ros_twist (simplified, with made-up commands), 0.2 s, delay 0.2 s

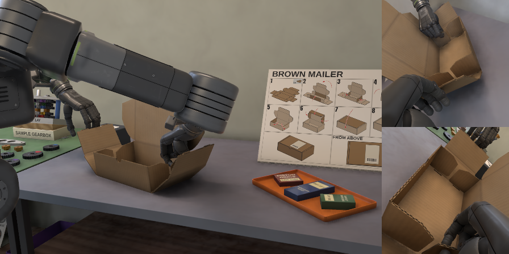R 469 -91 40, 4 9 -100, 4 100 9, 0, tips 16 34 107, 20 48 107, 7 45 62, -10 43 56, -21 41 51. L 430 279 100, 2 -10 -100, -25 96 -10, 50, tips 15 -14 125, 21 -79 126, 4 -79 125, -13 -80 122, -28 -82 109. Base. Camera -356 -944 427, 71 67 -22, 68 -73 -4

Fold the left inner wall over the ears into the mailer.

right_twist: {linear: {x: 0.001, y: -0.002, z: -0.001}, angular: {x: 0.00, y: 0.00, z: 0.00}}
right_gripper: {position: 0.000}
right_thumb: {thumb_x: 0.000, thumb_y: 0.000, thumb_z: 0.000}
right_index: {index_x: 0.000, index_y: 0.000, index_z: 0.000}
right_middle: {middle_x: 0.000, middle_y: 0.000, middle_z: 0.000}
right_ring: {ring_x: 0.000, ring_y: 0.000, ring_z: 0.000}
right_little: {little_x: 0.000, little_y: 0.000, little_z: 0.000}
left_twist: {linear: {x: 0.010, y: -0.143, z: 0.056}, angular: {x: 0.13, y: 0.04, z: -0.29}}
left_gripper: {position: 0.050}
left_thumb: {thumb_x: 0.000, thumb_y: 0.000, thumb_z: 0.000}
left_index: {index_x: 0.000, index_y: 0.000, index_z: 0.000}
left_middle: {middle_x: 0.000, middle_y: 0.000, middle_z: 0.000}
left_ring: {ring_x: 0.000, ring_y: 0.000, ring_z: 0.000}
left_little: {little_x: 0.000, little_y: 0.000, little_z: 0.000}
cmd_vel: {linear: {x: 0.000, y: 0.000}, angular: {z: 0.00}}
